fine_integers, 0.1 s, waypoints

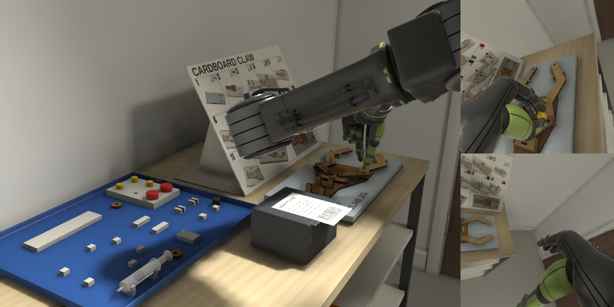R 380 -139 362, 0 0 -100, 100 0 0, 96, tips 15 -12 123, 21 106 124, 4 106 125, -13 107 122, -28 104 102. L 450 87 76, 5 -3 -100, -97 25 -6, 6, tips 15 -36 124, 24 -58 125, 6 -57 125, -10 -43 56, -22 -42 51. Base. Camera -465 675 450, 90 -28 -33, -29 -96 0
38047,-13927,36217,-22213,-22206,26,9600,1497,-1204,12306,2112,10565,12424,396,10633,12532,-1254,10668,12163,-2814,10436,10223,44977,8664,7577,-19043,24637,-843,611,1492,-3611,12407,2388,-5763,12519,594,-5682,12463,-1002,-4279,5551,-2203,-4236,5067,0,0,0

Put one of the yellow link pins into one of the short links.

38060,-13940,36212,-22218,-22213,15,9600,1492,-1200,12307,2112,10562,12425,393,10631,12533,-1256,10666,12164,-2816,10434,10224,44935,8791,7175,-19044,24636,-837,0,1541,-4501,12121,2268,-5360,12435,645,-5254,12298,-1029,-4262,5569,-2168,-4235,5066,4,14,-2
